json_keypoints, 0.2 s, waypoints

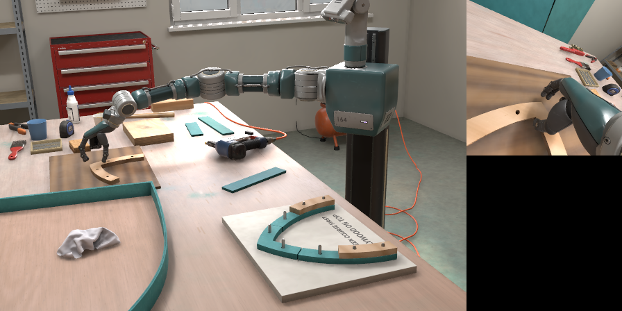R 522 -766 48, 15 1 -99, 33 -94 4, 52, tips 15 14 124, 23 81 125, 6 82 125, -10 40 65, -21 39 59. Base. Camera 1848 657 684, -80 -51 -32, -53 85 -4
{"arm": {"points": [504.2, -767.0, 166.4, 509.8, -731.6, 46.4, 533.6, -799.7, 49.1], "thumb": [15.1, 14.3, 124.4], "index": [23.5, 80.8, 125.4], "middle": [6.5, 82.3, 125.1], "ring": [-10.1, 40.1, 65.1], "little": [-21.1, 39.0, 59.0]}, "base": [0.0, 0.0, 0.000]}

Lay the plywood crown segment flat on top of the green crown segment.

{"arm": {"points": [503.2, -767.4, 165.0, 509.1, -731.9, 45.1, 533.1, -799.4, 47.7], "thumb": [15.1, 15.3, 124.4], "index": [23.5, 78.8, 125.4], "middle": [6.5, 80.3, 125.1], "ring": [-10.2, 40.3, 65.8], "little": [-21.3, 39.1, 59.7]}}
